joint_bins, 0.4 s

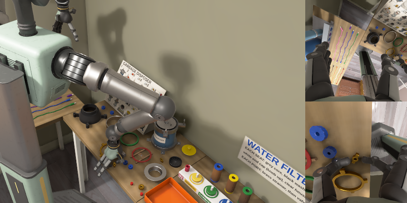R joints 49 68 -123 122 -25 -44 -38, 182 -308 5, 1 1 -100, -93 38 -1, 25, tips 0 -23 129, 23 102 129, 0 20 130, -23 99 132. L joints 140 40 -127 114 -74 33 -114, 477 236 472, 0 0 -100, 0 -100 0, 126, tips 0 76 145, 23 -74 147, 0 -74 147, -23 -74 147. Torso joints 898. Base. Camera -635 -915 1201, 71 36 -60, 50 -86 7

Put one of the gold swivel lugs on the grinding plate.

128 128 128 128 128 128 128 31 128 132 128 128 128 128 128 124 129 128 128 128 128 128 128 128 128 128 128 255 128 128 128 128 128 128 128 128 128 128 128 128 128 128 128 128
